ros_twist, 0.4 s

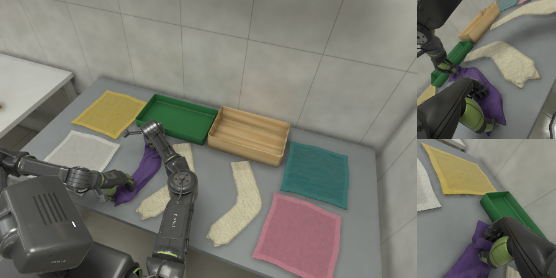R 642 116 20, 0 1 -100, 89 46 0, 22, tips 15 27 124, 21 63 125, 4 64 125, -13 58 122, -28 61 109. L 371 112 18, -1 0 -100, -89 45 1, 56, tips 15 -11 125, 21 -82 125, 4 -82 126, -13 -83 122, -27 -85 109. Base. Camera -68 -357 972, 64 19 -74, 32 -95 3

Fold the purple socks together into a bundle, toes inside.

right_twist: {linear: {x: -0.001, y: -0.009, z: 0.093}, angular: {x: 0.00, y: 0.00, z: 0.00}}
right_gripper: {position: 0.046}
right_thumb: {thumb_x: 0.000, thumb_y: -0.023, thumb_z: 0.000}
right_index: {index_x: 0.000, index_y: 0.031, index_z: -0.001}
right_middle: {middle_x: 0.000, middle_y: 0.030, middle_z: -0.001}
right_ring: {ring_x: 0.001, ring_y: 0.035, ring_z: 0.000}
right_little: {little_x: 0.000, little_y: 0.044, little_z: -0.001}
left_twist: {linear: {x: 0.000, y: 0.000, z: 0.000}, angular: {x: 0.00, y: 0.00, z: 0.00}}
left_gripper: {position: 0.056}
left_thumb: {thumb_x: 0.000, thumb_y: 0.000, thumb_z: 0.000}
left_index: {index_x: 0.000, index_y: 0.000, index_z: 0.000}
left_middle: {middle_x: -0.001, middle_y: -0.003, middle_z: -0.003}
left_ring: {ring_x: 0.000, ring_y: 0.000, ring_z: 0.000}
left_little: {little_x: 0.000, little_y: 0.000, little_z: 0.000}
cmd_vel: {linear: {x: 0.000, y: 0.000}, angular: {z: 0.000}}
